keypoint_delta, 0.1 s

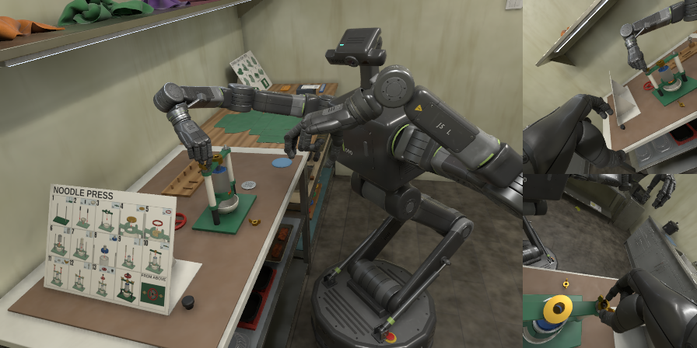R -224 482 983, 0 100 0, 68 0 -74, 9, tips 16 30 124, 16 63 126, 7 45 63, -10 43 56, -22 42 51. L 73 352 701, -29 96 7, 93 30 -24, 66, tips 15 -6 124, 24 -87 125, 7 -88 125, -10 -41 66, -21 -39 60. Base. Camera 736, -5 48 88, 99 10 0

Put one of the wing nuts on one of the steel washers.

R496499500497501504503501497t499497500i499502500m500500500r500500500l500500500 L500500500497498501505501499t500500500i500500500m500500500r500500500l500500500 B500500500
